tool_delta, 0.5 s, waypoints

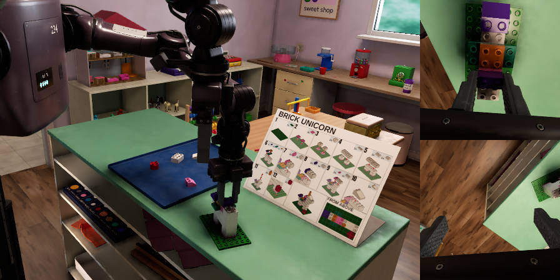R 3 266 628, 0 100 0, 4 0 100, 110. L 74 535 871, 0 100 0, 94 0 35, 30. Base. Camera 644, 2 38 92, 100 -5 0

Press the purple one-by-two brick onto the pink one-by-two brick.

R498500501500500500500 L500500503500500500470 B500500500
